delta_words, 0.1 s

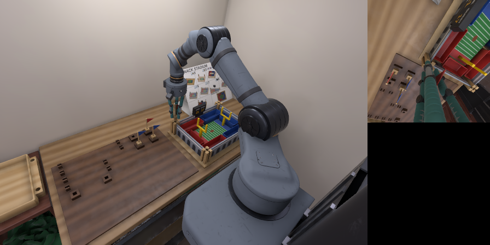R -6 582 776, 1 100 -1, 92 0 40, 25. Base. Camera 719, 4 63 78, 100 -6 0

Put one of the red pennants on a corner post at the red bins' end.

R down 3 near 1 tipaway 0 close 8 B500500500
